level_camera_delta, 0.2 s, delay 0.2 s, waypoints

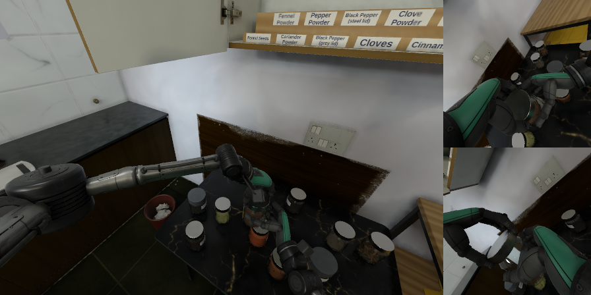R 118 501 340, -77 8 64, 64 -1 77, 74, tips 15 1 125, 21 89 126, 4 90 125, -13 90 121, -28 89 109. L 114 459 339, -2 100 1, -90 -1 -43, 65, tips 16 -9 125, 22 -89 126, 5 -89 125, -13 -80 122, -27 -84 109. Base. Head 0 36. Camera 1468, 0 59 81, 100 0 0

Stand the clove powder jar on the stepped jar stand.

R502499500500500500486t502547492i499475498m500488499r501492500l500501500 L500499499500499500485t502456489i499528497m501517497r501504499 B500517616
